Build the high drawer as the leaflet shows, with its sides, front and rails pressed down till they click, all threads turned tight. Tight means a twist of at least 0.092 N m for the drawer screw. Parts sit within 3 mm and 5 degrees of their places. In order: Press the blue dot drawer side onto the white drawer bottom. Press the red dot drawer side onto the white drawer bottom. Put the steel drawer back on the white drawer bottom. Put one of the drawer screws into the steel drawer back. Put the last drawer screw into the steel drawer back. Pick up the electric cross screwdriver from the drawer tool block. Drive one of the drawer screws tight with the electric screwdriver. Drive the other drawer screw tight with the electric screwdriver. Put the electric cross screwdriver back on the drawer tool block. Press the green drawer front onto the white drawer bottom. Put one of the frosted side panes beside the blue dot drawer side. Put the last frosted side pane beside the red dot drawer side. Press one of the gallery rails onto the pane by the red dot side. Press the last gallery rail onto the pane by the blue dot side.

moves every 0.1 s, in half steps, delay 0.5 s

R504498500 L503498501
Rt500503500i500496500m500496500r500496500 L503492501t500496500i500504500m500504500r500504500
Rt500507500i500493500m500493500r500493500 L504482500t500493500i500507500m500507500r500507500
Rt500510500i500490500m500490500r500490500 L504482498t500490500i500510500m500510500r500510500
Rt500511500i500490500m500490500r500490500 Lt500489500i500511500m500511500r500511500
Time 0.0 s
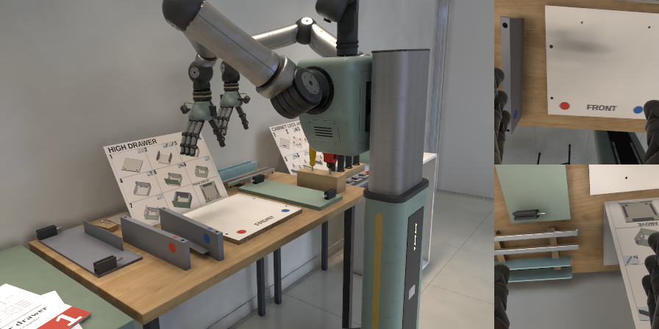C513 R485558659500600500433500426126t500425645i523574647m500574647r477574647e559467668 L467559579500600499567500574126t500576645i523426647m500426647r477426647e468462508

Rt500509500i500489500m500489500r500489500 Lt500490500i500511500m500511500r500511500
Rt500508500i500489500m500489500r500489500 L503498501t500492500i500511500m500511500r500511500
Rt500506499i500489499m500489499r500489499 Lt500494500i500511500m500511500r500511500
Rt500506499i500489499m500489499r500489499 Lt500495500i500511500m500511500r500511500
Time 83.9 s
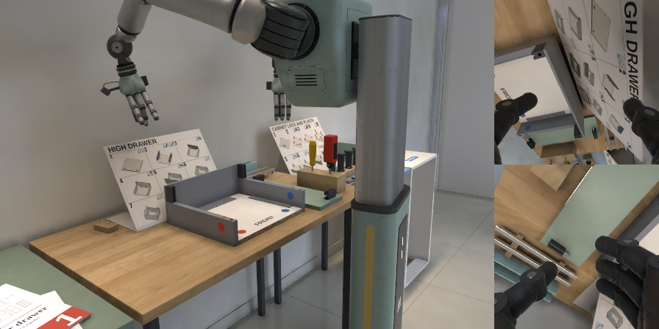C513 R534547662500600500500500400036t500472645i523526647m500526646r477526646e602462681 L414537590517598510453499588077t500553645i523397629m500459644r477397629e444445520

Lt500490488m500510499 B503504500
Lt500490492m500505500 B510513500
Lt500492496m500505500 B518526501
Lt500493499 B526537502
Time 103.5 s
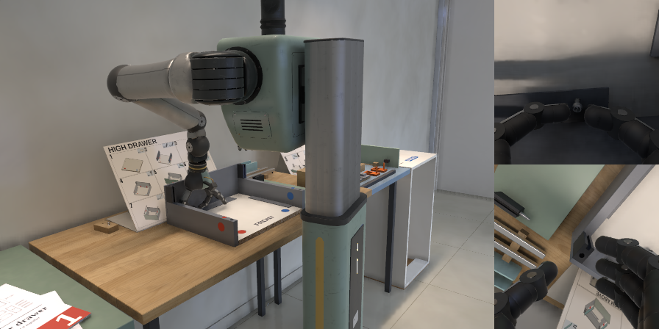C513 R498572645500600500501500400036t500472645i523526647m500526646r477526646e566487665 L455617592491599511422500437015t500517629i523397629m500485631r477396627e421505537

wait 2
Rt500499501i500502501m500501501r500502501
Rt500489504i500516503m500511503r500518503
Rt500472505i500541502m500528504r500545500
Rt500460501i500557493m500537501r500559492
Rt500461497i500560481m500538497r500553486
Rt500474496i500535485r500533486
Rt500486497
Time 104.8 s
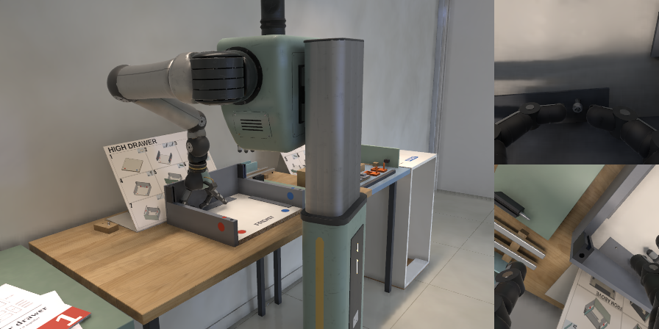C513 R498572645500600500501500400120t500432647i523592637m500569648r477590639e566487665 L455617592491599511422500437016t500518629i523397629m500484630r477397629e421505537

Rt500509499m500491500 L527400475
Rt500510500m500490500 L520382479e495424487
Rt500510500m500489500 L506384482500498500500e493424479
Rt500509500m500489500 L487396470498494498500e486432464
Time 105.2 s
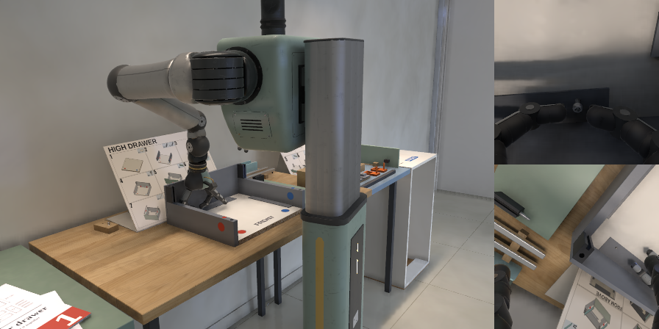C513 R498572645500600500501500400126t500426646i523601630m500573647r477602630e566487665 L456616591492599511422500437016t500518629i523397629m500484630r477397629e421504536

Rm500489500 L470422449498490498500e473448444
Rt500506500m500489500 L449448425498486498500e467444423
Rt500506500m500489499 L434466408497482497500e465446405
Rt500507499m500489494 L431474401497480495500e462466392
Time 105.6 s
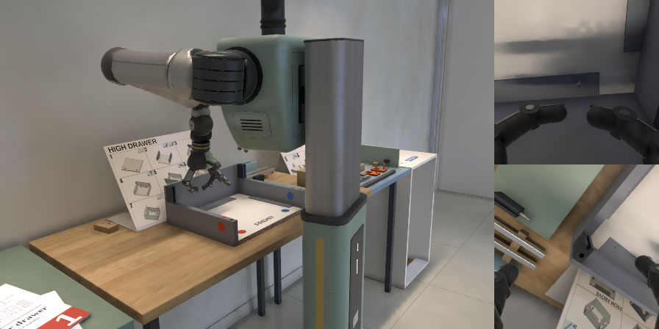C513 R498572645500600500501500400107t500436645i523602629m500561647r477602630e566487665 L459592587491599512422500437016t500518629i523397629m500484630r477397629e419489532

Rt500508499m500489490 L430478399495480497500e462482385
Rt500509500m500489487 L430480399495480497500e471488381
Rt500509497m500490488 L431480401497480497500e481492377
Rt500509494m500490492 L428478397497480497500
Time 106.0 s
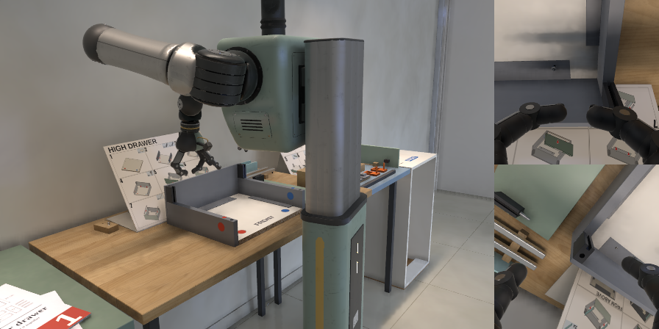C513 R498572645500600500501500400087t500443646i523602629m500548647r477602630e566487665 L449580573491599509429500430016t500518629i523397629m500484630r477397629e412477516

Rt500509491m500489497 L428478399497480497500
Rt500509488m500490499 L428478399495480497500
Rt500510488m500489500 L428478397495480497500e522494380
Rt500510492m500495500 L428478399497480497500e534486386
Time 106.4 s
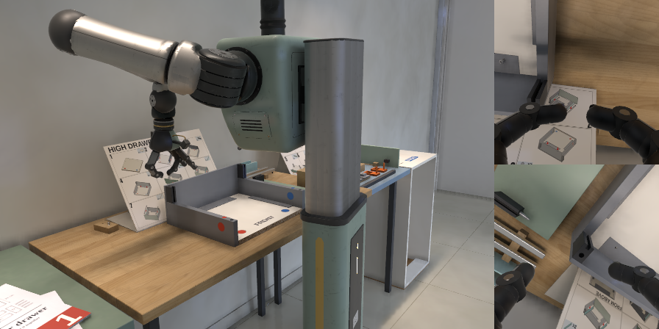C513 R498572645500600500501500400064t500452645i523602629m500533634r477602630e566487665 L433576551493600506441501420016t500518629i523397629m500484630r477397629e405474489

Rt500508496m500495500 L431478401497480497500e536498396
Rt500507499m500497500 L431478401497480497500e536514404
Rt500506500 L428478399497480497500e536524412
Rt500507500 L428480399497480497500e534526425
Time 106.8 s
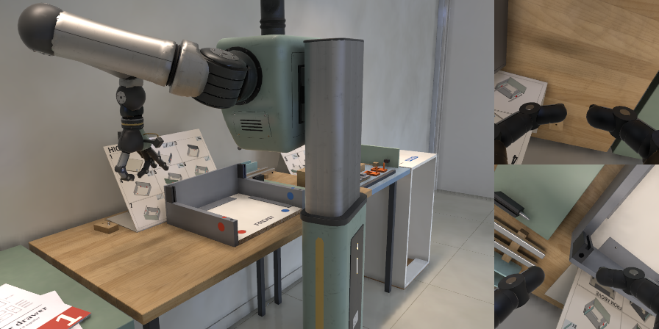C513 R498572645500600500501500400040t500464633i523602629m500522631r477602630e566487665 L417571529496600503453500412016t500518629i523397629m500484630r477397629e407474460

L440482415498482498500e529520444
Rt500505500 L469490454
Rt500504500 L493496489498498500500
Rt500504500
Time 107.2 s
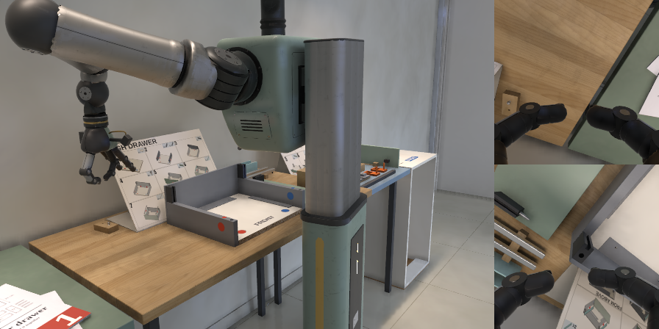C513 R498571645500600500501500400027t500473629i523602629m500517631r477602630e566487665 L402566508499600501467501406016t500518629i523397629m500484630r477397629e415476437

Rt500500499m500499500
Rt500502499i500498501m500494498r500499500
Rt500502500i500501500m500499500r500501499
R503498497t500502500m500498499r500501499
